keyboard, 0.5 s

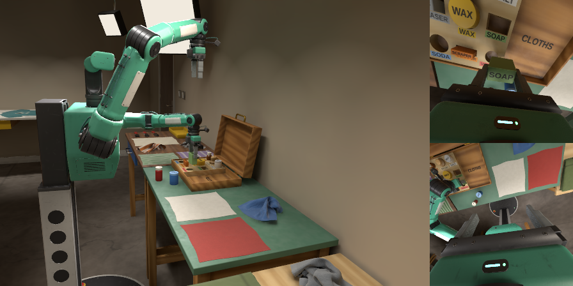R -81 43 1478, 0 100 0, 29 0 -96, 110. L -111 511 1796, -1 100 -1, 44 0 -90, 58. Base. Camera 648, 1 24 97, 100 -3 0

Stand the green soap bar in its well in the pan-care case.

L> d60 f21 w53 e4 x5
